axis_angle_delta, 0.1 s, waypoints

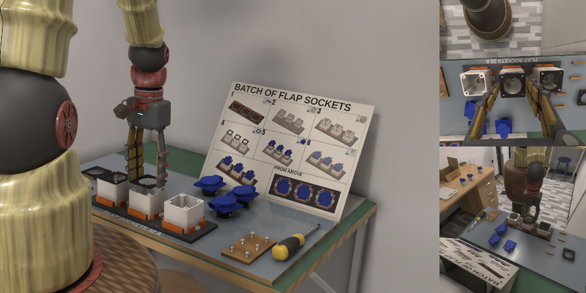R 531 251 110, 0 0 -100, 0 100 0, 62. Camera -309 -507 559, 79 53 -31, 57 -82 5

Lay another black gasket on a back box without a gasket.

position: 0.0 0.0 -1.2; rotation: -0.35 0.65 -0.67 0.7; gripper: 5.8
